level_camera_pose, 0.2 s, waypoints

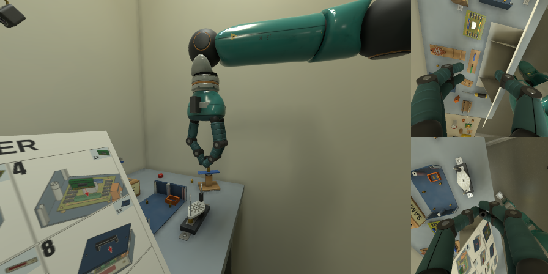R -1 83 307, 0 100 0, 84 0 -55, 0, tips 0 -8 145, 12 7 146, -12 10 147. L -295 -37 145, -1 100 0, 97 1 -22, 55, tips 0 37 145, 12 -36 147, -12 -36 147. Base. Camera 280, 0 11 99, 100 0 0
R500521327500600500584500445000t500500500i500500500m500500500 L426491286499600500597501478055t500500500i500500500m500500500 B500500500

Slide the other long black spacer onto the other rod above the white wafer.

R493531330500600500590500457000t500507497i500496498m500494498 L426491286499600500597501478056
